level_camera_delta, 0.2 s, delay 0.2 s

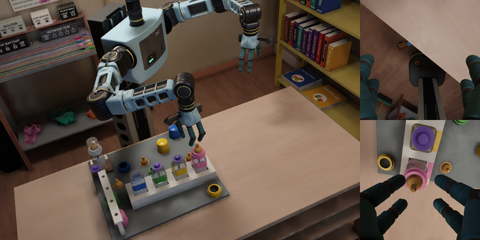R -62 890 957, 0 100 -1, -54 1 84, 36, tips 19 -26 131, 19 26 131, -19 26 131, -19 -26 131. L 205 854 1359, 0 100 0, -46 0 -89, 112, tips 19 66 131, 19 -66 131, -19 -66 131, -19 66 131. Base. Camera 1107, -7 64 76, 99 11 0

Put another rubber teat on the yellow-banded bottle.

R495544564500500500492t500505500i500496500m500495500r500505500 L500500500500500500500 B500500500
